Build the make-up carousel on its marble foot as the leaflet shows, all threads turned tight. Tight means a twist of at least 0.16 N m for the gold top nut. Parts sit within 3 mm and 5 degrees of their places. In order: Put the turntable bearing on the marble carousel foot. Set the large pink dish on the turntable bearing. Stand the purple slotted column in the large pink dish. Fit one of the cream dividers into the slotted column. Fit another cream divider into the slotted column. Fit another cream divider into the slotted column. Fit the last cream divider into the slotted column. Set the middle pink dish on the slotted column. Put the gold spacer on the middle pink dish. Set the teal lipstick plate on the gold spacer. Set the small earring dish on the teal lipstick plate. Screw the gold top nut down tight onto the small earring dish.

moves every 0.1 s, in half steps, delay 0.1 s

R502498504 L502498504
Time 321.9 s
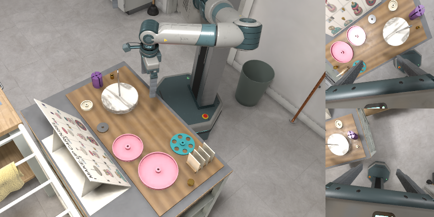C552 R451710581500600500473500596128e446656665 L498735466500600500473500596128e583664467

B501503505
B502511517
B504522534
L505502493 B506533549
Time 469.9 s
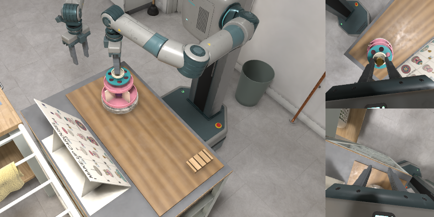C552 R414762527500600500560500580060e427686612 L464738489500600500513500401040e539684452

L504498500500362500500
L504498500500362500500e502484504
L503498501500362500500
L502496499498360501500
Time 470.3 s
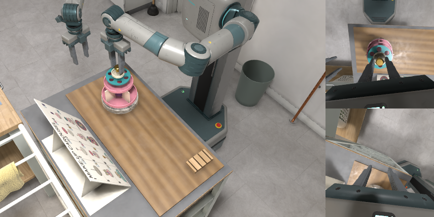C552 R414762527500600500560500580060e427686612 L464738489500600500582500442040e540682452

L503498501500360500500
L503498501500360500500e500484504
L503498501500360500500
L503496501500362500500e501478506
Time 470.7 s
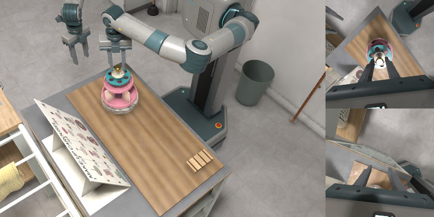C552 R414762527500600500560500580060e427686612 L464738489500600500598500522040e540679452

L503498501500362500500
L503498501501362502500e501478506
L503498501500360500500
L504498500500360500500
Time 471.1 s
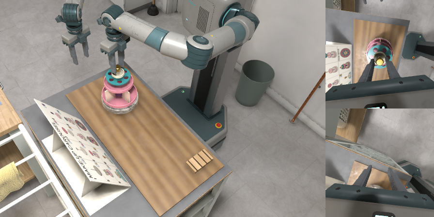C552 R414762527500600500560500580060e427686612 L464738489500600500549500587040e541675453

L503498501500360500500e500478509
L503498501500360500500
L503498501501362502500e501474511
L503498501501362502500
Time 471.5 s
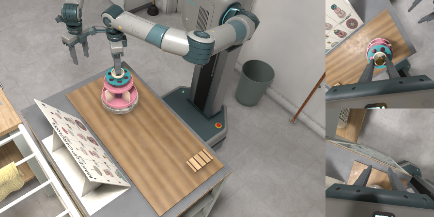C552 R414762527500600500560500580060e427686612 L464738489500600499468501595040e542670455

L503498501501362502500
L503498501502360499500e500474513
L503498501502360499500
L503498501500360500500
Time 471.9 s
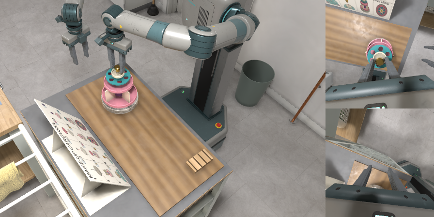C552 R415762527500600500560500580060e427686612 L464738489500600500409500541040e542665456

L503498501500362500500e500472516
L504498500501368502500
L504496500501408502500
L504496500500452500500
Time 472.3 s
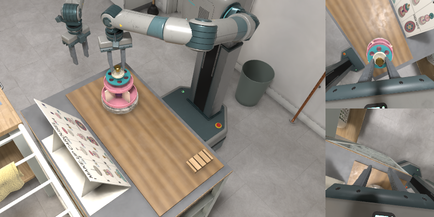C552 R414762527500600500560500580060e427686612 L464738489500600500408500460040e543660459

hold
L502500499500496500500
hold
hold
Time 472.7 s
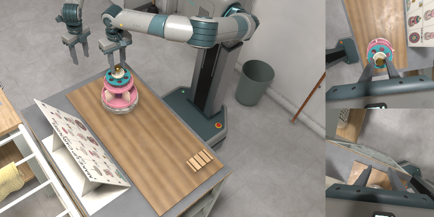C552 R414762527500600500560500580060e427686612 L464737489500600500419500442040e543658460

L503498501500524500479
L503498501500552500500e494514497
L503498501500588500500
L503498501500614500500
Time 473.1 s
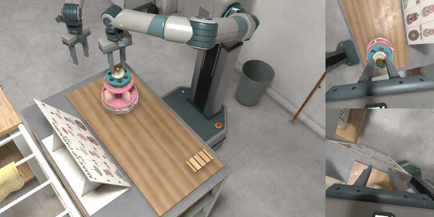C552 R415762527500600500560500580060e427686612 L464738489500600500413500452040e543659459

L503498501500630500500e492538486
L504498500500636500500
L504498500498638501500e493534488
L503498501500640500500
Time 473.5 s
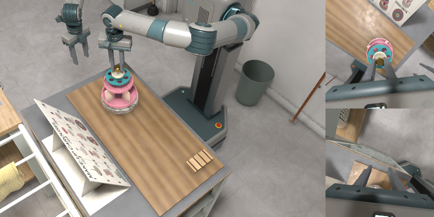C552 R414762527500600500560500580060e427686612 L464738489500600500402500521028e543664457

L503498501500640500500e494530492
L503498501500640500500
L503498501500640500500
L503498501500640500500e492532493
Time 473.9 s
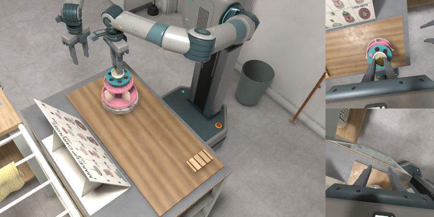C552 R415762527500600500560500580060e427686612 L464738489500600500450500587028e542669455

L503498501500638500500
L503498501500638500500e493528495
L503498501500638500500
L503500501500640500500e494524497
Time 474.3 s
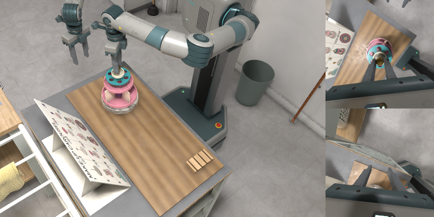C552 R415762527500600500560500580060e427686612 L464738489500600500531500595028e541674453

L503500501500640500500
L503500501500640500500
L503500501500640500500e495524498
L503500501500640500500
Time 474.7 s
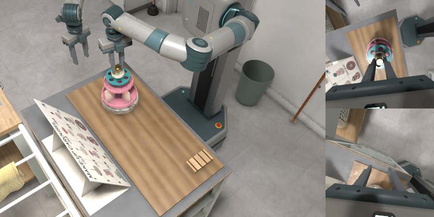C552 R415762527500600500560500580060e427686612 L464738489500600500591500541028e540678453

L503500501500640500500
L503500501500638500500e495522498
L503500501500638500500
L503500501500640500500
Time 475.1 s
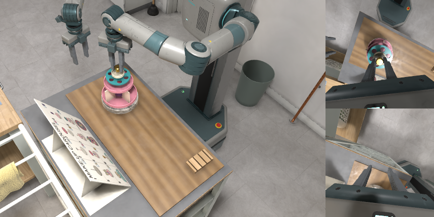C552 R414762527500600500560500580060e427686612 L464738489500600500592500460028e540681452

L504500500500640500500e496516500
L504500500500640500500
L504500500500638500500
L504500500500632500500
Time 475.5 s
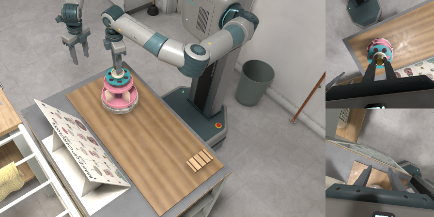C552 R414762527500600500560500580060e427686612 L464738489500600500532500405028e539684452

L504500500500594500500
hold
hold
hold
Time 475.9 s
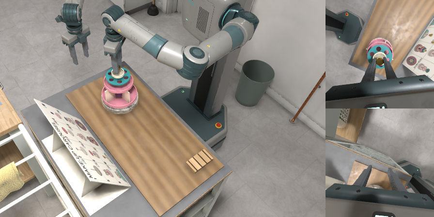C552 R414762527500600500560500580060e427686612 L464738489500600500472500404028e539687452

hold
L504498500500476500512e498496501
L504498500500450500500
L504498500500412500500e501488502
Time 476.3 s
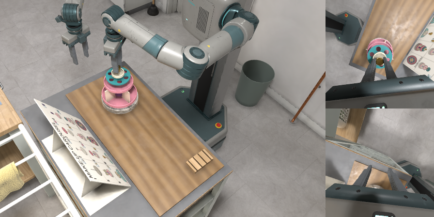C552 R414762527500600500560500580060e427686612 L464738489500600500473500404032e539686452

L503500501500386500500
L503498501500368500500
L501496502500362500500e502486504
L503496501500362500500
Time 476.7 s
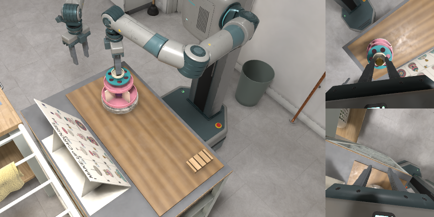C552 R415762527500600500560500580060e427686612 L464738489500600500533500406040e539684452

L502498499500362500500
L503498501500360500500e502482504
L503498501500360500500
L503498501500360500500
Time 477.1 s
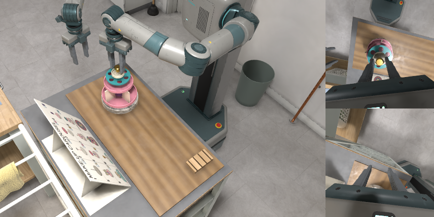C552 R415762527500600500560500580060e427686612 L464738489500600500592500461040e540682452

L504500500500362500500
L503498501500362500500e500484504
L503498501500360500500
L503496501500360500500e502474508
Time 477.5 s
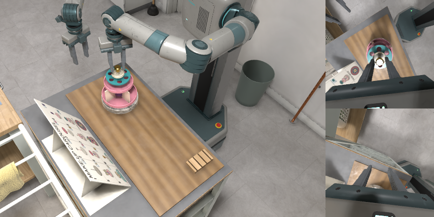C552 R414762527500600500560500580060e427686612 L464738489500600500591500541040e540678452

L503498501500360500500
L503498501500362500500
L503498501500362500500e499482507
L503498501500362500500
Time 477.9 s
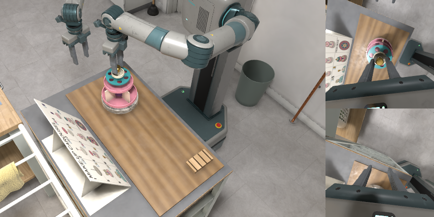C552 R415762527500600500560500580060e427686612 L464738489500600500530500595040e541674453

L504498500500360500500e502476508
L503498501501360502500
L503498501501360502500e501474511
L503498501501362502500
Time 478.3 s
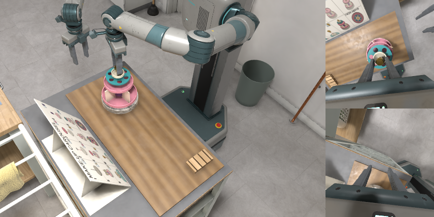C552 R414762527500600500560500580060e427686612 L464738489500600500450500586040e542670455

L503498501500362500500
L503498501502360499500e499472514
L503498501502368499500
L503496501501406502500
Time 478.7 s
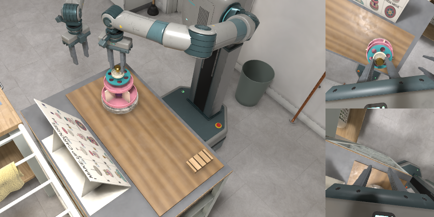C552 R415762527500600500560500580060e427686612 L464738489500600500402500521040e542665456

hold
hold
L504498498500498500500
hold
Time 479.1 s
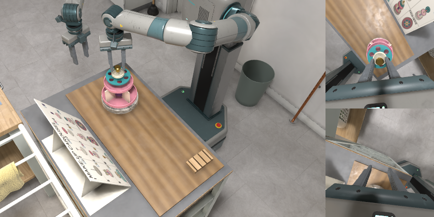C552 R415762527500600500560500580060e427686612 L464738489500600500402500480040e543661458

L503498501500504500479
L503498501500524500500
L503498501500550500500
L503498501500586500500e493524495
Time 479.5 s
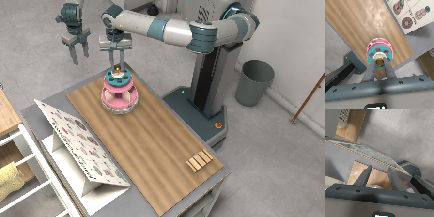C552 R414762527500600500560500580060e427686612 L464738489500600500401500483028e543662457

L503498501500612500500
L503498501500630500500
L503498501500636500500e493532490
L503498501500640500500
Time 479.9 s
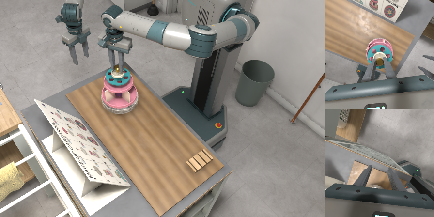C552 R414762527500600500560500580060e427686612 L464738489500600500409500541028e542666456

L504498500500640500500
L504498500500640500500e492532493
L504498500500638500500
L504498500498638501500
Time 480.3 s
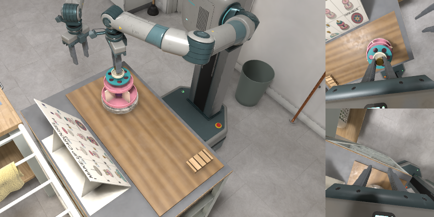C552 R414762527500600500560500580060e427686612 L464738489500600500470500595028e542671454

L504498500498640501500e493528495
L504498500500640500500
L504498500500640500500e494524497
L504498500500638500500
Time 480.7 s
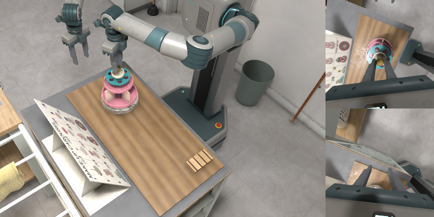C552 R414762527500600500560500580060e427686612 L464738489500600500550500586028e541676453

L504498500498640501500e495520498
L504498500500640500500
L504498498500640500500
L504498498500638500500e495522498
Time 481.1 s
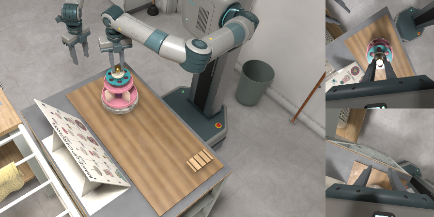C552 R414762527500600500560500580060e427686612 L464738489500600500598500521028e540679452

L504498498501638502500
L504498498500638500500
L504498498500640500500e496516500
L502498499500640500500
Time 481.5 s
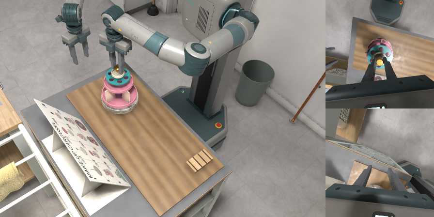C552 R414762527500600500560500580060e427686612 L464738489500600500581500442028e539683452

L502498499501640502500
L502498499500640500500e496518500
L502498499500632500500
L502498499500592500500
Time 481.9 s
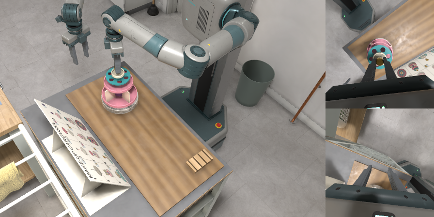C552 R415762527500600500560500580060e427686612 L464738489500600500511500401028e539685452

L503498501501548502500
hold
hold
hold
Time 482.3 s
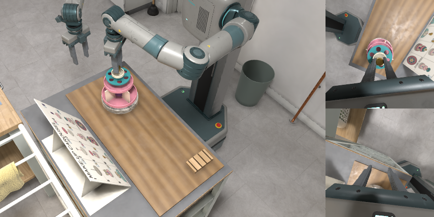C552 R414762527500600500560500580060e427686612 L464738489500600500471500404028e539687452

L503498501500476500512
L503498501500450500500
L503498501500412500500e499490503
L503500501500386500500
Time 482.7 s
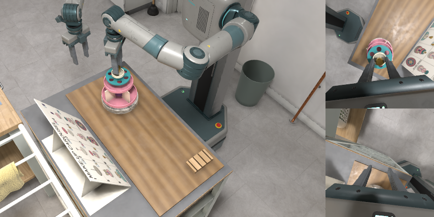C552 R414762527500600500560500580060e427686612 L464738489500600500482500402040e539686452

L503498501500370500500
L503498501501364502500e501488502
L503498501501362502500
L504498500500360500500e502482504
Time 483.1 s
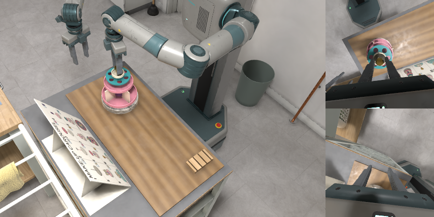C552 R414762527500600500560500580060e427686612 L464738489500600500551500414040e539684452

L504498500500360500500
L503498501500360500500
L503498501500360500500e500484504
L503498501500360500500
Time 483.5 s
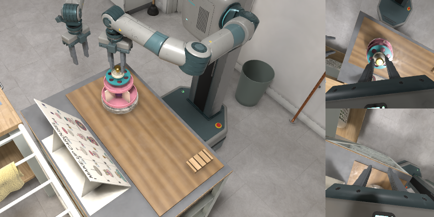C552 R414762527500600500560500580060e427686612 L464738489500600500598500481040e540681452

L502498499500362500500
L503498501501362502500e500484504
L503498501500362500500
L503498501500360500500e502476508
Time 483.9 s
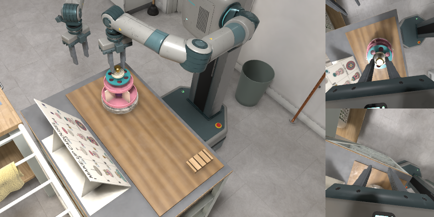C552 R414762527500600500560500580060e427686612 L464738489500600500580500559040e540678453

L503498501502360499500
L503496501501360502500
L503498501501362502500e501480506
L504496500500362500500
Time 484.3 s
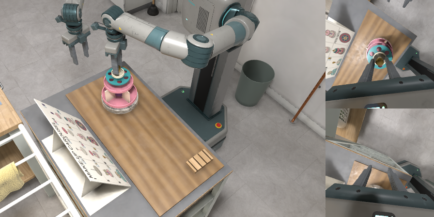C552 R414762527500600500560500580060e427686612 L464738489500600500510500600040e541674453

L504498500502360499500
L503498501500360500500e499476512
L503498501501360502500
L503498501500362500500e500470513
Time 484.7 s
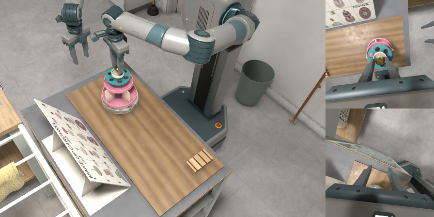C552 R414762527500600500560500580060e427686612 L464738489500600500433500574040e542669455

L503498501501362502500
L503498501500368500500
L503498501501406502500
hold
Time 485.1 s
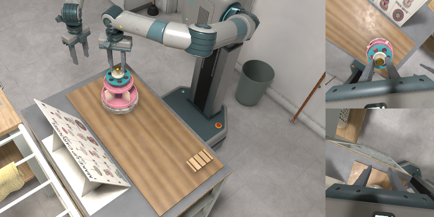C552 R415762527500600500560500580060e427686612 L464738489500600500400500501040e543664457

hold
L503498501500498500500
hold
L503498501500504500479
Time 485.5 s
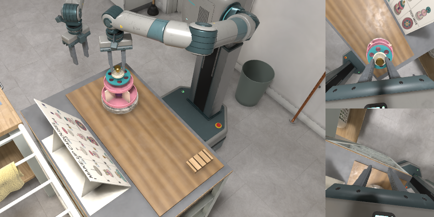C552 R414762527500600500560500580060e427686612 L464738489500600500402500480040e543663457

L503498501500524500500e495506503
L503498501500550500500
L503498501500586500500
L503498501500612500500e493530490
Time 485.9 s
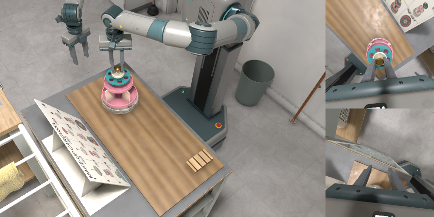C552 R414762527500600500560500580060e427686612 L464738489500600500400500492027e543663457

L503498501500630500500
L503498501500638500500e493532490
L504498500500640500500
L504498500500640500500
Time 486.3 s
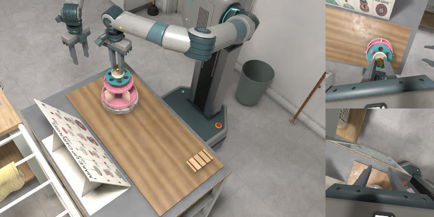C552 R414762527500600500560500580060e427686612 L464738489500600500419500559027e542668455

L503498501500638500500e493528495
L503498501500638500500
L503498501498638501500
L503498501498640501500e491530496
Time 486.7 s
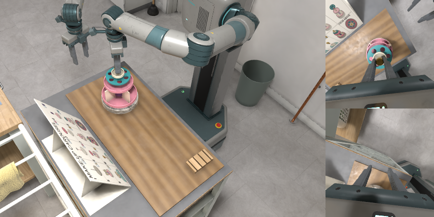C552 R414762527500600500560500580060e427686612 L464738489500600500490500599027e541673454

L503498501500640500500
L503498501500640500500e495520498
L503498501498640501500
L503498501498640501500
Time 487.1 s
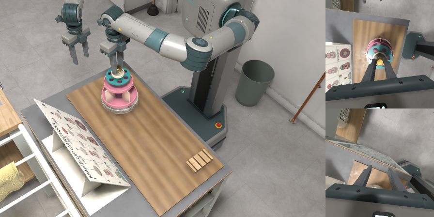C552 R414762527500600500560500580060e427686612 L464738489500600500567500574027e540677453

L503498501500640500500
L503498501501638502500e495520498
L503498501501638502500
L503498501501638502500
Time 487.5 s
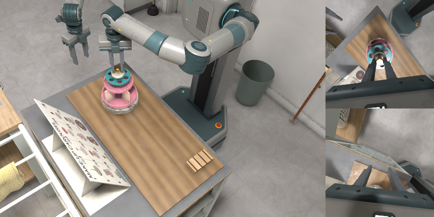C552 R414762527500600500560500580060e427686612 L464738489500600500600500500027e540681452

L504498500500640500500e495522498
L503498501500640500500
L503498501500640500500
L503498501500640500500e496518500
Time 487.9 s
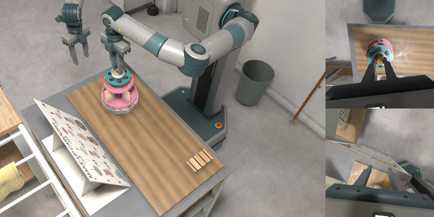C552 R414762527500600500560500580060e427686612 L464738489500600500567500426027e539683452

L503498501501640502500
L504498500500632500500
L504498500500592500500
L504498500500548500500
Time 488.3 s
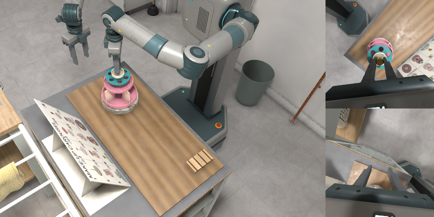C552 R414762527500600500560500580060e427686612 L464738489500600500491500400027e539686452

hold
hold
hold
L503498501500476500512e499492503
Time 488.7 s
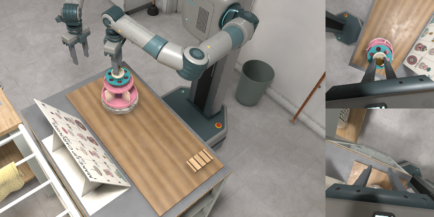C552 R414762527500600500560500580060e427686612 L464738489500600500471500404027e539687452

L503498501500450500500
L503498501500412500500
L504498500500386500500
L503498501500370500500e501490502
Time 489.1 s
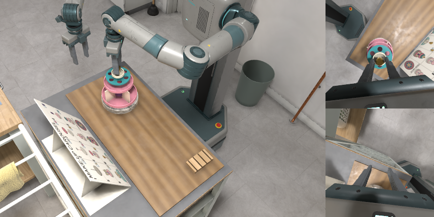C552 R415762527500600500560500580060e427686612 L464738489500600500495500400039e539686452

L503498501501364502500
L503498501501362502500
L504498500500360500500e502484504
L504498498500360500500
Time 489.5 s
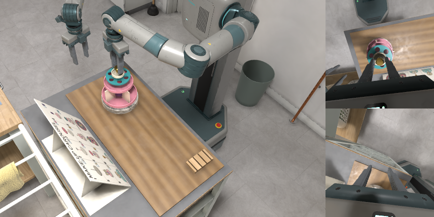C552 R414762527500600500560500580060e427686612 L464738489500600500568500427039e539684452

L502498499500360500500
L501498502500360500500e500486504
L503498501500360500500
L503498501500362500500e500484504
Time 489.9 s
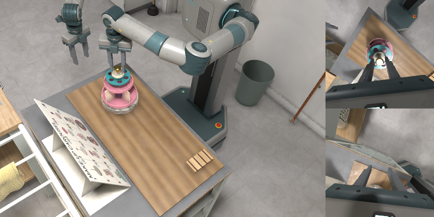C552 R414762527500600500560500580060e427686612 L464739489500600500600500502039e540681452

L503498501500362500500
L503498501500362500500e501480506
L503498501501360502500
L503498501501360502500
